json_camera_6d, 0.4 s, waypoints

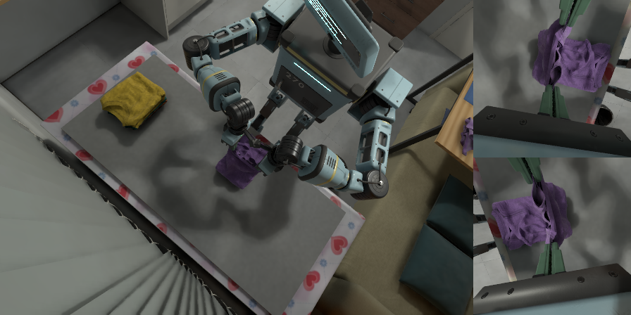R -13 -44 977, -12 47 87, -58 68 -45, 2. L 86 34 969, -37 28 89, 59 -67 45, 3. Base. Camera 1086, 16 -29 -95
{"right": {"position": [-0.013, -0.044, 0.977], "rotation": [0.804, 0.561, -0.198, -0.583, 0.678, -0.447], "gripper": 0.002}, "left": {"position": [0.086, 0.034, 0.969], "rotation": [-0.716, -0.694, -0.083, 0.593, -0.666, 0.454], "gripper": 0.003}, "base": [0.000, 0.000, 0.000]}

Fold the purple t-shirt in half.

{"right": {"position": [-0.016, -0.039, 0.977], "rotation": [0.803, 0.563, -0.195, -0.584, 0.681, -0.441], "gripper": 0.000}, "left": {"position": [0.083, 0.038, 0.969], "rotation": [-0.716, -0.693, -0.083, 0.594, -0.667, 0.450], "gripper": 0.000}, "base": [-0.003, 0.000, 0.000]}
